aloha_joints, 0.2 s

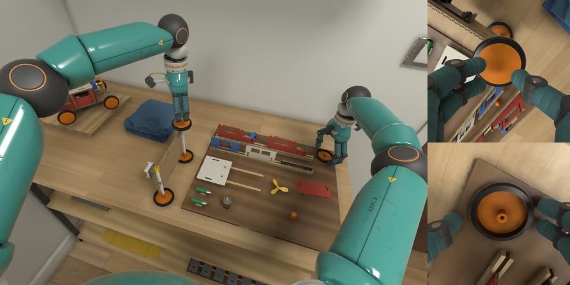R joints 115 72 -99 44 -68 82 -20, 627 -502 29, 0 0 -100, -97 -25 0, 73, tips 0 -45 145, 12 45 147, -12 45 147. L joints 148 32 -108 52 -50 90 60, 604 11 202, 0 0 -100, 96 27 0, 24, tips 0 21 146, 12 -20 147, -12 -20 147. Torso joints 354. Base. Camera 63 -92 621, 71 0 -71, 3 -100 3
[2.589, 0.553, -1.882, 0.904, -0.881, 1.577, 1.050, 0.19, 0.000, 0.021, 0.146, 0.012, -0.020, 0.147, -0.012, -0.020, 0.147, 2.009, 1.265, -1.733, 0.776, -1.179, 1.424, -0.349, 0.58, 0.000, -0.045, 0.145, 0.012, 0.045, 0.147, -0.012, 0.045, 0.147, 0.354, 0.000, 0.000, 0.000]

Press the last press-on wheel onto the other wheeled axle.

[2.587, 0.551, -1.882, 0.900, -0.881, 1.578, 1.049, 0.19, 0.000, 0.021, 0.146, 0.012, -0.020, 0.147, -0.012, -0.020, 0.147, 1.993, 1.261, -1.730, 0.773, -1.177, 1.410, -0.351, 0.59, 0.000, -0.047, 0.145, 0.012, 0.045, 0.147, -0.012, 0.045, 0.147, 0.354, 0.000, 0.000, 0.000]
